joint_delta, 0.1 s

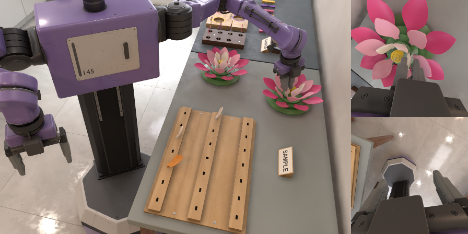R joints 151 48 41 119 -29 -92 77, 421 -212 234, 0 0 -100, 0 -100 0, 94. L joints 96 130 80 117 -75 -102 22, 227 628 82, -1 20 -98, 3 -98 -20, 12. Torso joints 703. Base. Camera 958 -93 840, -66 25 -70, 35 94 1

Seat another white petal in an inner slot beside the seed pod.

R500501500500499500500500 L482503555519556452519500
